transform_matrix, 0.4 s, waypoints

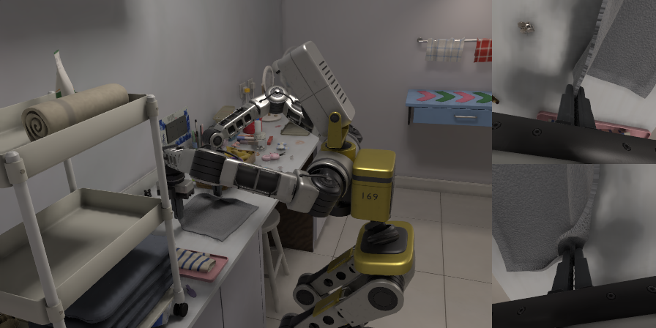R 479 -44 818, 0 0 -100, 100 -1 0, 4. L 524 161 830, 0 0 -100, -100 2 0, 3. Base. Camera -159 1219 1492, 35 -86 -37, -93 -36 -6
right matrix: 0.012 1.000 -0.004 0.479 1.000 -0.012 0.003 -0.044 0.003 -0.005 -1.000 0.818; gripper: 0.004
left matrix: -0.015 -1.000 -0.002 0.524 -1.000 0.015 -0.001 0.161 0.001 0.002 -1.000 0.830; gripper: 0.003
base: 0.000 0.000 0.000

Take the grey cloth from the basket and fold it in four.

right matrix: 0.011 1.000 -0.004 0.505 1.000 -0.011 0.003 -0.045 0.003 -0.004 -1.000 0.796; gripper: 0.002
left matrix: -0.020 -1.000 0.003 0.557 -1.000 0.020 -0.001 0.161 0.001 -0.003 -1.000 0.797; gripper: 0.000
